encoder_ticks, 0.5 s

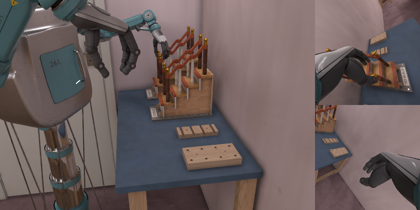R joints 85 40 -26 59 75 -102 -32, 551 -359 1433, 3 7 -100, 71 70 7, 25, tips 15 27 124, 24 67 126, 7 67 126. L joints -31 64 51 94 95 -81 -46, 314 559 1212, 0 0 -100, -86 51 -1, 53, tips 15 -13 125, 24 -81 125, 7 -81 125. Torso joints 542. Base. Camera 825 -829 1597, -33 84 -42, 94 35 -4
3011,2500,1749,2715,2899,882,1684,25,15,27,124,24,67,126,7,67,126,1701,2771,2627,3116,3129,1125,1523,53,15,-13,125,24,-81,125,7,-81,125,542,0,0,2048

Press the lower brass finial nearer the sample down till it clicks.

3011,2499,1748,2715,2899,882,1684,25,15,27,124,24,67,125,7,67,126,1638,2665,2753,3345,3101,1054,1651,90,15,6,125,24,-99,125,7,-99,125,542,0,0,2048
